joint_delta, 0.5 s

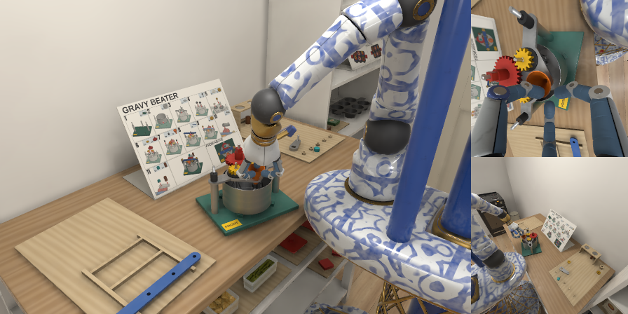R joints -117 16 -60 128 -15 50 -69, 293 225 1036, 32 -30 -90, -65 62 -44, 18, tips 0 -17 133, 15 8 133, -15 9 133. Torso joints 585. Base. Camera -210 878 1526, 59 -66 -47, -75 -66 0

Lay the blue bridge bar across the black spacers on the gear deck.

R524518524471531507487513t500492500i508504500m494504500 B500500500
